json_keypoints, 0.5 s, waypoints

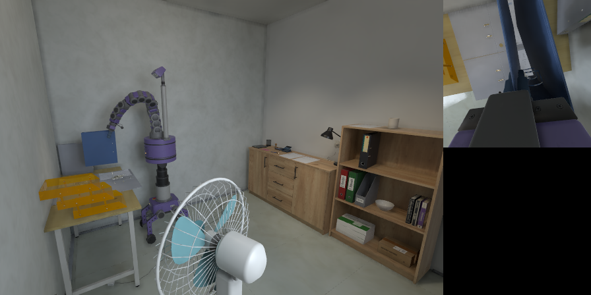R 507 -7 301, 39 -7 -92, -3 -100 7, 7. Base. Camera 659 2402 671, -51 -83 -22, -85 52 0
{"arm": {"points": [460.3, 2.2, 411.8, 506.9, 6.8, 300.5, 506.1, -20.3, 302.3]}, "base": [0.0, 0.0, 0.000]}

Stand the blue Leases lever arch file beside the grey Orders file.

{"arm": {"points": [575.8, -142.0, 375.9, 623.6, -140.9, 265.4, 621.4, -161.0, 266.1]}, "base": [0.0, 0.1, 0.000]}
